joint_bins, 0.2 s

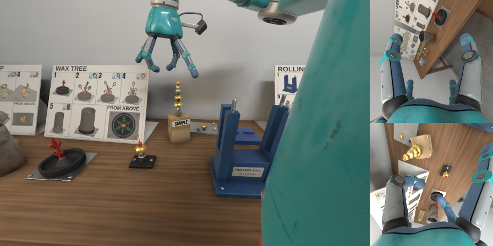R joints 64 81 -45 123 -87 95 142, 404 -334 258, 16 -2 -99, -7 100 -3, 33, tips 0 -23 111, 96 0 108, 0 24 111, -96 0 109. L joints 20 86 0 144 -98 51 -92, 387 241 323, 62 -54 -57, -78 -49 -38, 126, tips 0 73 123, 73 0 123, 0 -73 123, -73 0 123. Torso joints 442. Base. Head -53 26. Camera 132 -73 286, 55 -71 -44, -79 -61 0

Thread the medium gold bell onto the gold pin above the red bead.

118 162 141 142 128 114 135 66 128 128 128 128 128 128 128 128 128 128 128 128 128 128 128 128 128 128 128 255 128 128 128 128 128 128 128 128 128 128 128 128 128 128 128 128 128 128
